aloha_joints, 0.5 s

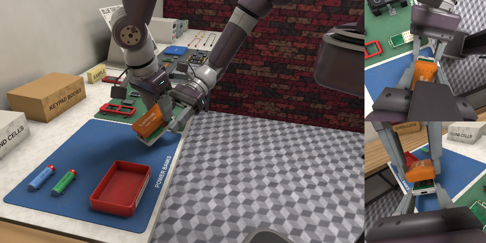R joints -35 79 23 53 109 49 27, 423 264 51, -1 86 -51, 100 1 0, 51. L joints 27 44 35 80 34 37 -146, 423 290 101, 0 -37 -93, -100 -1 0, 51. Torso joints 834. Base. Camera 16 665 395, 57 -65 -51, -73 -68 6
[0.468, 0.763, 0.603, 1.399, 0.592, 0.638, -2.551, 0.54, -0.618, 1.383, 0.402, 0.934, 1.899, 0.848, 0.463, 0.54, 0.834, 0.000, 0.000, 0.000]

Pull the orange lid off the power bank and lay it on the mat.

[0.393, 0.820, 0.512, 1.369, 0.432, 0.547, -2.107, 0.44, -0.617, 1.384, 0.403, 0.933, 1.900, 0.851, 0.462, 0.44, 0.834, 0.000, 0.000, 0.000]
